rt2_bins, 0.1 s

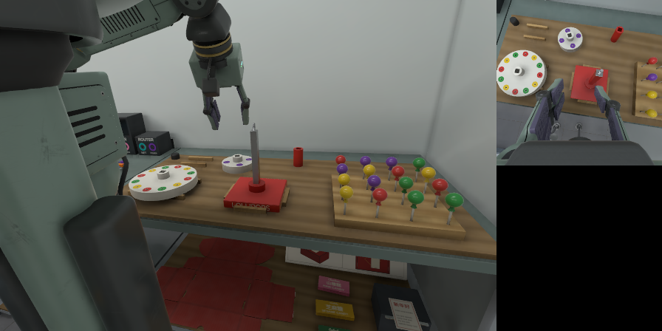R 530 -143 236, 51 0 -86, 0 -100 0, 54. Base. Camera 6 -255 335, 92 14 -38, 12 -99 -6

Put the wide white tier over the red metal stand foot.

0 133 142 122 128 128 128 141 128 128 128
